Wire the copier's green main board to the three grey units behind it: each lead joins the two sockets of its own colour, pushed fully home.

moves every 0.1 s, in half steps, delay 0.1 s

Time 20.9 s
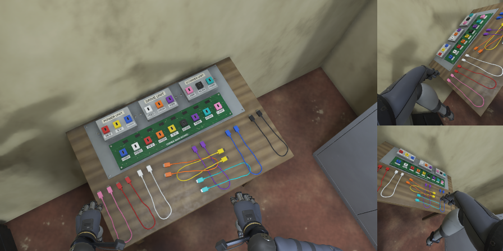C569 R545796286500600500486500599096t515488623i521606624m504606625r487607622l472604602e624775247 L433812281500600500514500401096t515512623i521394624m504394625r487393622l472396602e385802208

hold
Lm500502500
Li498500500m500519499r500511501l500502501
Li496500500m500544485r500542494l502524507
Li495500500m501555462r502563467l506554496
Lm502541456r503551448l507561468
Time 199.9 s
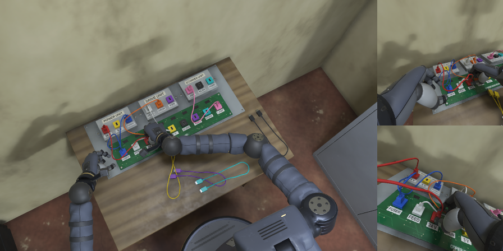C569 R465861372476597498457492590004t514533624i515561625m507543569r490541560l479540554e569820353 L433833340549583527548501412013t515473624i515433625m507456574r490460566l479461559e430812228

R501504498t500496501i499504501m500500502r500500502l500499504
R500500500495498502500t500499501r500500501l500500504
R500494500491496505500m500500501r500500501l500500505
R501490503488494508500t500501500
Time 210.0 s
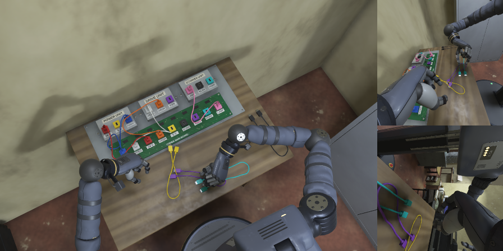C569 R522842327427565482517491402014t515527624i515567626m507544574r490540566l479539559e628823360 L466817323532591475437501422016t515475624i515432625m507456574r490460566l479461559e430810248

R512524492507472510500 L509494500502512501500
R513540490505468513500 L509492500501514503500
R513554490503468512500e488522492 L507492499499512502500
R512562492504474511500e489520491 L509494500499510502500
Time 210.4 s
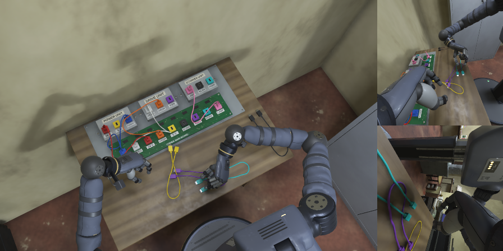C569 R524849324427561469536497407014t515527624i515567626m507544574r490540566l479539559e626826359 L467816323529592473431501427016t515475624i515432625m507456574r490460566l479461559e431810250

R510560493503482508500e492522488 L507494499499508502500
R508546492501488503500e495518491 L505496498
R504530495e498510495 L503498499
R501514498
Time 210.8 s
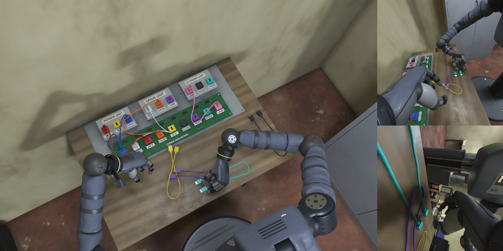C569 R526860323428557461548500412014t515527624i515567626m507544574r490540566l479539559e624830356 L469815323527592472428500431016t515475624i515432625m507456574r490460566l479461559e431809253

hold
hold
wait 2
R502508501
R501516503
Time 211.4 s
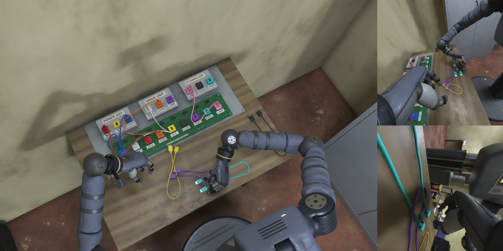C569 R526862323428558461548500412014t515527624i515567626m507544574r490540566l479539559e624831356 L469815323527592472428500430016t515475624i515432625m507456574r490460566l479461559e431809253

R501526503503502499500
R502530501
R502526501
R500518500
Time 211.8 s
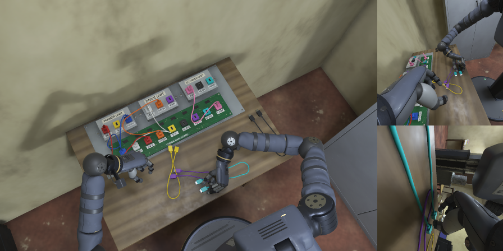C569 R527867323428559462547500412014t515527624i515567626m507544574r490540566l479539559e625832355 L469815323527592472428500430016t515475624i515432625m507456574r490460566l479461559e431809253

R500510500
hold
hold
R500500500t500505500i500494500
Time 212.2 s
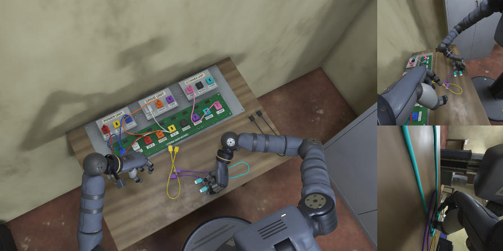C569 R527869323428559462547501412013t515527624i515567626m507544574r490540566l479539559e625833354 L469815323527592472428500430016t515475624i515432625m507456574r490460566l479461559e431809253

hold
Rt500505500i500494500
Rt500505500i501494500
Rt500501500i500498500
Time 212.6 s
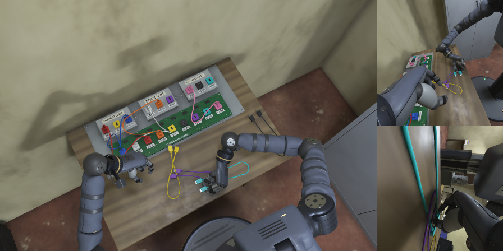C569 R527869323428559462547501412006t515532625i515562626m507544574r490540566l479539559e624833354 L469815323527592472428500430016t515475624i515432625m507456574r490460566l479461559e431809253

Rt501513496i502486495m500500499r500500499l500500499
Rt503526489i505473488m500500497r500500497l500500497
Rt505535483i507466481
Rm500500497r500500497
